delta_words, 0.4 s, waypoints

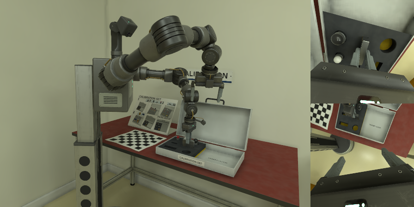R 237 151 960, 2 94 34, 100 0 -6, 110. L 225 471 1255, 0 100 0, -55 0 -83, 16. Base. Camera 553, 1 19 98, 100 -3 0

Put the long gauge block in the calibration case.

R right 0 L down 4 tipaway 0 close 8
